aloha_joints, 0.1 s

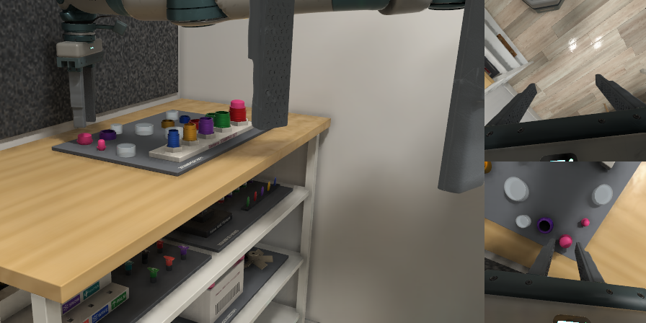R joints 83 27 90 57 97 89 141, 505 -796 64, -1 0 -100, 71 70 0, 43. L joints 103 20 -89 69 -81 99 -129, 716 114 266, 0 0 -100, 0 100 0, 128. Torso joints 646. Base. Camera 951 310 341, -60 -74 -30, -79 62 3
[1.790, 0.341, -1.558, 1.210, -1.409, 1.721, -2.259, 1.00, 1.450, 0.472, 1.579, 0.995, 1.685, 1.551, 2.462, 0.34, 0.646, 0.000, 0.000, 0.000]

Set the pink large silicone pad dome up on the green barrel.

[1.790, 0.342, -1.558, 1.210, -1.409, 1.721, -2.259, 1.00, 1.437, 0.475, 1.594, 0.984, 1.700, 1.530, 2.463, 0.34, 0.646, 0.000, 0.000, 0.000]
